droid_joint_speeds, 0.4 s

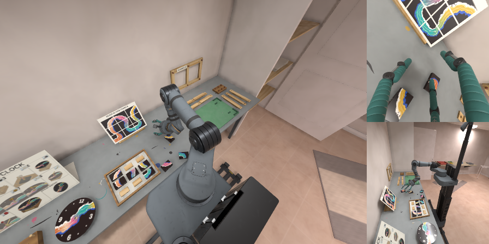R joints 55 -46 79 122 9 -83 107, 608 -126 95, 75 13 -65, 64 11 76, 92. Torso joints 969. Base. Head -41 52. Camera -3 119 947, 47 -41 -78, -65 -76 0

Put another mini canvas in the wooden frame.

[0.21, 0.36, 0.04, -0.41, -0.78, 0.50, -0.19, 0.28, 0.000, 0.000, 0.000, 0.000, 0.00, 0.00]
